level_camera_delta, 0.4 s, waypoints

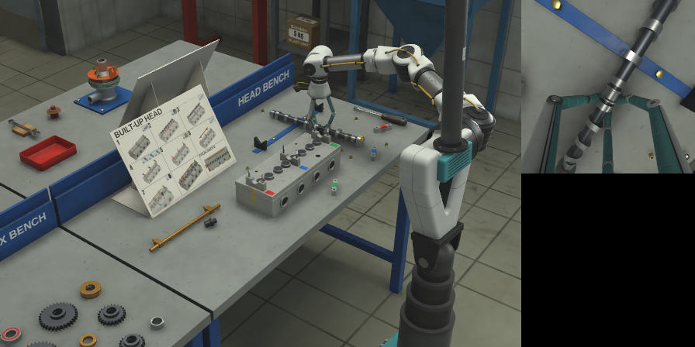R 196 1378 2422, 1 100 0, 60 0 80, 17, tips 0 -19 197, 8 10 197, -11 6 197. Base. Camera 1388, -1 54 84, 100 2 0

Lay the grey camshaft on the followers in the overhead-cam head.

R499489501500500501515t500532488i473472483m535480482 B500500500
